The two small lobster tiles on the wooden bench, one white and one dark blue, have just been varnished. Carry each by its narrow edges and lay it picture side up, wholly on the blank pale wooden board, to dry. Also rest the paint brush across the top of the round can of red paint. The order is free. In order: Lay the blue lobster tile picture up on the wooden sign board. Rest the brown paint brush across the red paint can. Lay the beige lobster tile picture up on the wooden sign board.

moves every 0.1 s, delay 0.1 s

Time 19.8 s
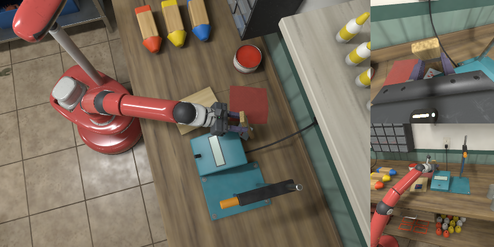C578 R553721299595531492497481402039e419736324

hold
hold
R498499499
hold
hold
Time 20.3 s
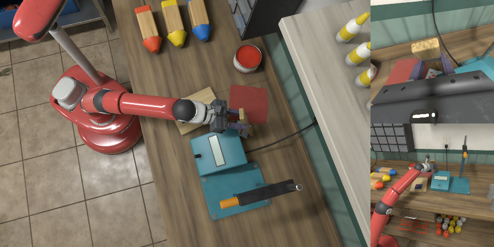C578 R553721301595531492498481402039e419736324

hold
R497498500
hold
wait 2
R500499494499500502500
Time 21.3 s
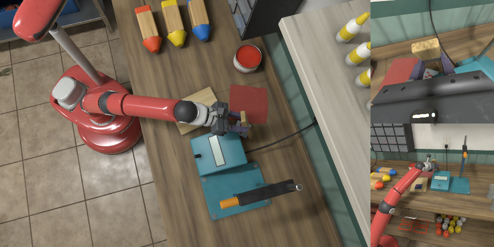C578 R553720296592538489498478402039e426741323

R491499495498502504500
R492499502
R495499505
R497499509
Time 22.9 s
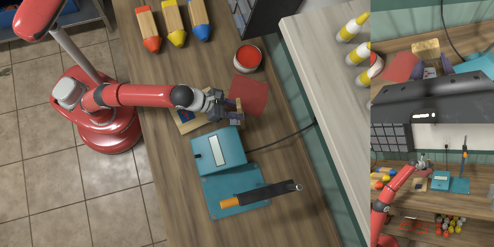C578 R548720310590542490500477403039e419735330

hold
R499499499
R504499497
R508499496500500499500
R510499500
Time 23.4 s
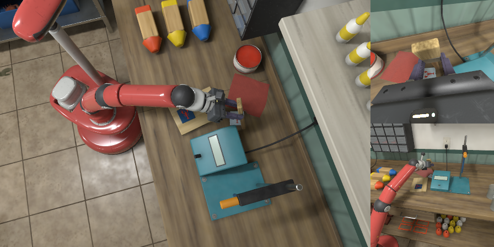C578 R550720309590542490500477403039e422737329

R509499504
R505499507500500499500
R498499508
R491499504
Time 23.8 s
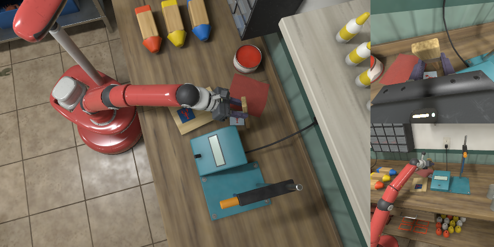C578 R553720311591541490500477403039e424738331

R487498500e487492497
R486499497500500501500e486492496
R486499498e488493498
R491499499e493496500
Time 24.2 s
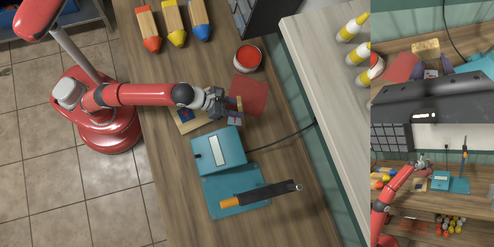C578 R547720311590542490500477403039e417734330

R496499500e499500500
hold
hold
R497491501499499499500
R496485503495498499500
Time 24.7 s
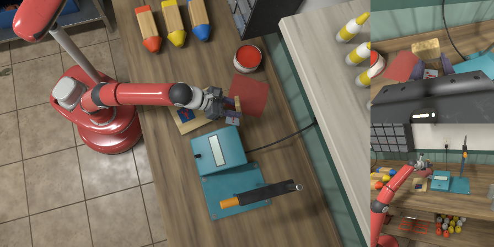C578 R547719311590542490500476403039e417734330

R498483507484493497500
R501486510473489496500
R501488510464487497500
R500488510460486500500
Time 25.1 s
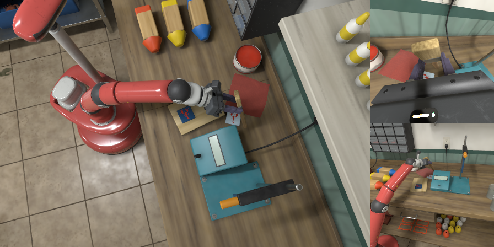C578 R547713315593535489511444418039e415733331

R496491508459487504500
R491494506459489508500
R484497504461491512500
R478500502463493516500
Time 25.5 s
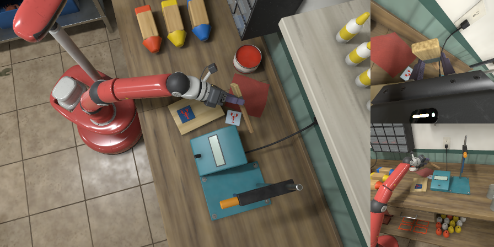C578 R545711318592536486527413459039e415732333

R471502500467495518500
R466504499470497520500
R461507499474498522500
R458510500478500523500
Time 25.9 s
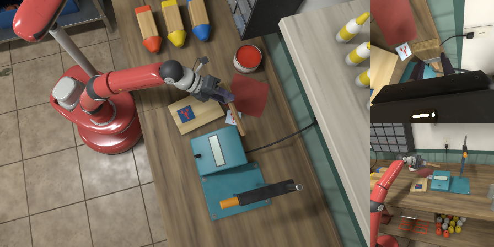C578 R534712318582549472552415504039e411729338

R454512502482502524500
R451513503485503524500
R448514506488504523500
R447515508491506522500
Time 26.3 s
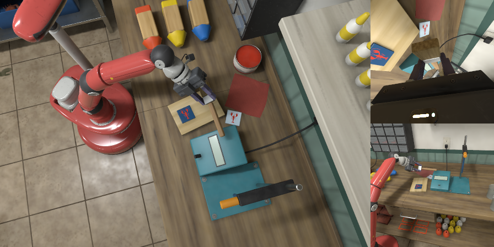C578 R512718319559566454580444522039e403726343

R448517511493508521500
R451519513495508520500
R453520516497509518500
R455521518498510517500
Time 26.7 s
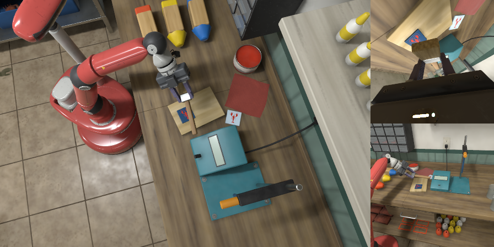C578 R494725324537574444593468518039e396724347

R457523519498511515500
R460526520498511514500
R463530520498512513500
R467533520498512512500
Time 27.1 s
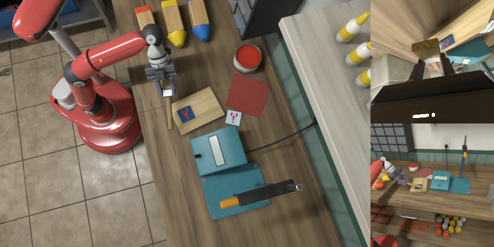C578 R475736333509577437600491502039e391722349

R475535515498510509500
R483534510499507506500
R491525504
R496513501500501501500
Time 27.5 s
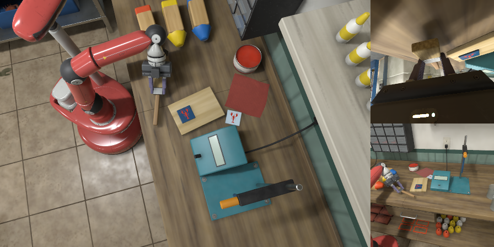C578 R468749337495575434600500492039e389722350

R499505500
R499502500500500500523
R499500500
hold
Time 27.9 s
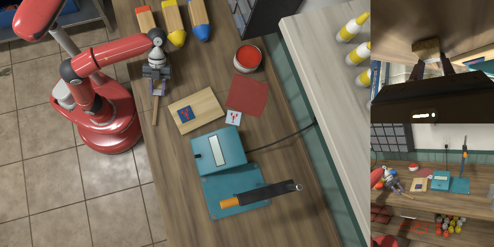C578 R468751338494575434600501492059e389722350

hold
hold
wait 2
R499493497502501500500
R498488493506501500500
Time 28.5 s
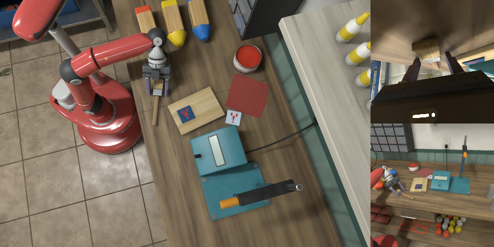C578 R468751338494575435600501492062e389722350

R496487486513502499500
R495489480519503498500
R495493477525505497500
R495497478527506496500
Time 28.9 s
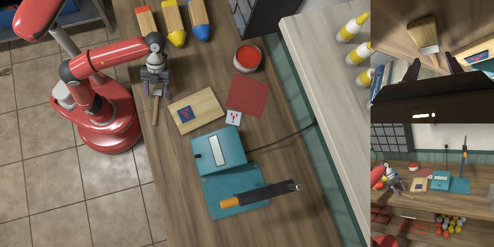C578 R467746331494588452599501489062e388722347

R495499481528506495500
R496500483529506494500
R497500485529506494500
R498499486528506493500
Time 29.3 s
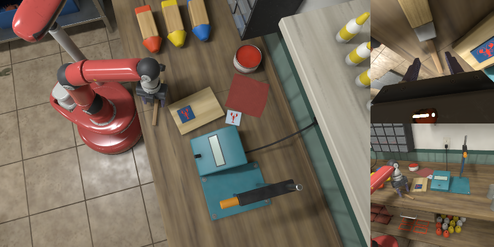C578 R465746324498600492598500480062e388722343

R499498487528507492500
R499497486528507492500
R499496485528507492500
R499496484527507491500
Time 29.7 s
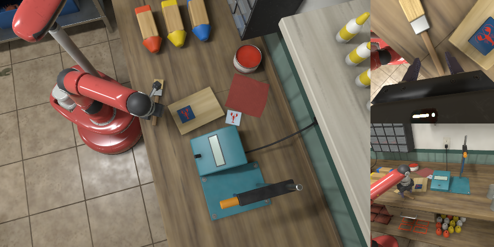C578 R465745317512593536595500469062e389722337

R499496483526508490500
R498497482525507490500
R498498484520506492500
R498499488514504495500
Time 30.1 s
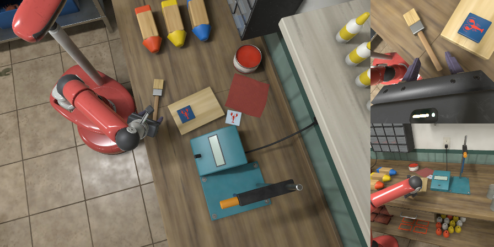C578 R465744311526575561592500461062e388723332

R498499494507502497500
R499499498
hold
hold
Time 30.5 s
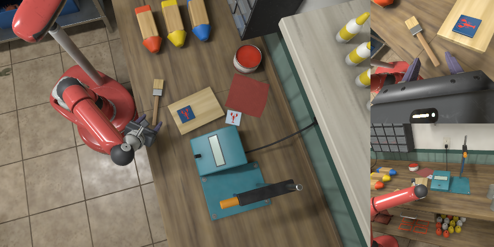C578 R465744308531568567591500458062e389723331

hold
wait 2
R500500501
hold
hold
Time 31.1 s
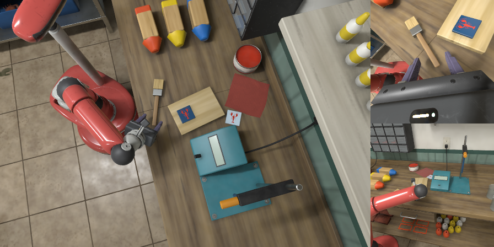C578 R465744309531568566591500458062e389723331

hold
R500508505500500500497
R501516509
R502517510
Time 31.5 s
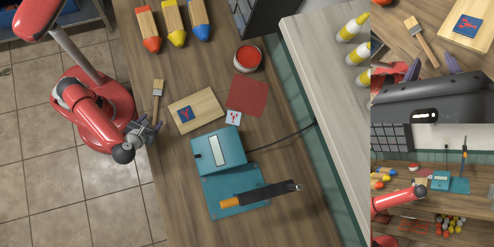C578 R466749311531568567591500458059e388723333

R502512507
R501505504
R499501502
hold
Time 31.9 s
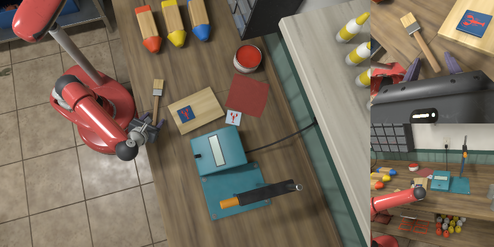C578 R467751313531568567591500458059e387723334

R499499500500500500460
R499499499500500500460
R499500499500500500460
R499500500500500500463
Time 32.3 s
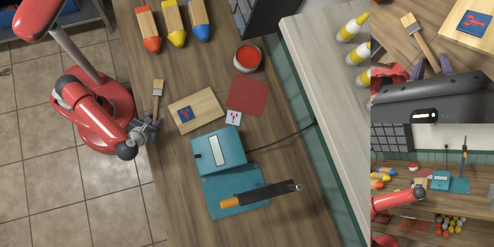C578 R467751312531568567591500458023e387723334

hold
R499499500
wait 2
R497492500
R496484503501501500500
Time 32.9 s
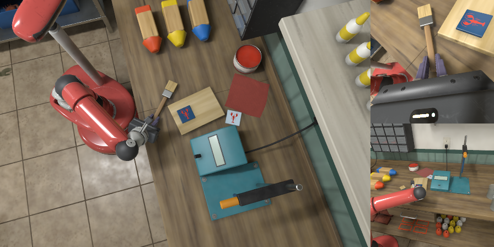C578 R466750312530568566591500458017e387723334

R502480515501504501500
R513480527501509502500
R529480534501512502500
R541480535501514500500
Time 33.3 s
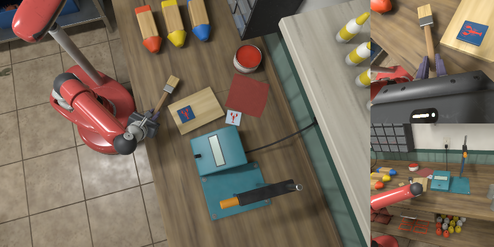C578 R472742322536569563586503448017e385722338

R549482534501515499500
R550482533500515499500
R550482533500515499500
R550483533500516499500
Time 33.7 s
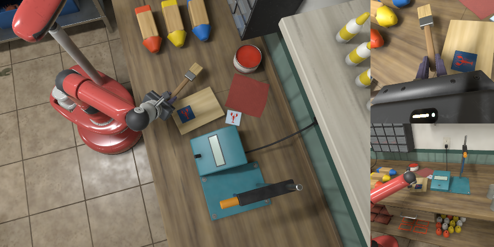C578 R490736334547569556575503434017e390723339

R550485533500516499500
R550487533499516498500e525506499
R550490534499516498500
R549492534500517498500
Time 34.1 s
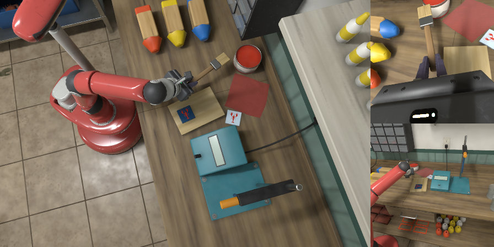C578 R512730348558569543558502418017e400725339

R547496536500516499500
R544500533499514499500
R536503525499510499500
R525505516500506498500
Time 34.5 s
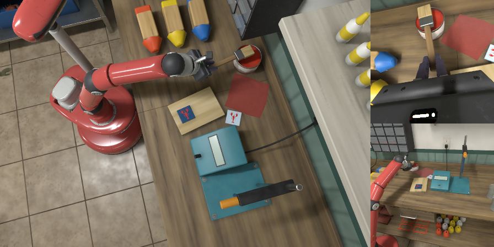C578 R532730364567569528538501407017e416732345

R512502507
hold
R499499500
hold
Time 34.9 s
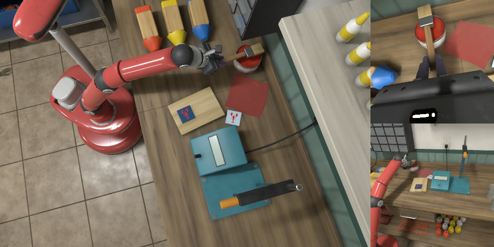C578 R536731365568568527536501407017e419733346

R500500500
R505505501
R511511502501500499500
R509512502
R502508501500500499500
